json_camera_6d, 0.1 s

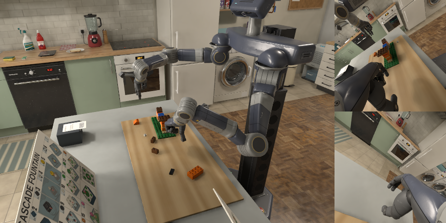R -171 -99 1394, 4 88 48, -21 -46 86, 50, tips 15 14 124, 24 79 126, 7 79 125, -10 40 66, -21 39 59. L 52 117 1063, 7 87 49, 44 42 -79, 36, tips 15 -12 111, 15 -82 113, 6 -43 74, -10 -41 64, -21 -40 58. Base. Camera 699, -3 -88 -47
{"right": {"position": [-0.171, -0.099, 1.394], "rotation": [-0.977, 0.133, -0.169, -0.212, -0.461, 0.862], "gripper": 0.050, "thumb": [0.015, 0.014, 0.124], "index": [0.024, 0.079, 0.126], "middle": [0.007, 0.079, 0.125], "ring": [-0.010, 0.040, 0.066], "little": [-0.021, 0.039, 0.059]}, "left": {"position": [0.052, 0.117, 1.063], "rotation": [0.894, -0.276, 0.352, 0.441, 0.417, -0.794], "gripper": 0.036, "thumb": [0.015, -0.012, 0.111], "index": [0.015, -0.082, 0.113], "middle": [0.006, -0.043, 0.074], "ring": [-0.010, -0.041, 0.064], "little": [-0.021, -0.040, 0.058]}, "base": [0.000, 0.000, 0.000]}

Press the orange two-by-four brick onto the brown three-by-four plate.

{"right": {"position": [-0.171, -0.099, 1.394], "rotation": [-0.977, 0.134, -0.169, -0.212, -0.460, 0.862], "gripper": 0.050, "thumb": [0.015, 0.014, 0.124], "index": [0.024, 0.079, 0.126], "middle": [0.007, 0.079, 0.125], "ring": [-0.010, 0.040, 0.066], "little": [-0.021, 0.039, 0.058]}, "left": {"position": [0.077, 0.155, 1.020], "rotation": [0.854, -0.296, 0.428, 0.518, 0.388, -0.763], "gripper": 0.036, "thumb": [0.015, -0.012, 0.112], "index": [0.015, -0.082, 0.112], "middle": [0.006, -0.043, 0.075], "ring": [-0.010, -0.041, 0.065], "little": [-0.021, -0.040, 0.059]}, "base": [0.000, 0.000, 0.000]}
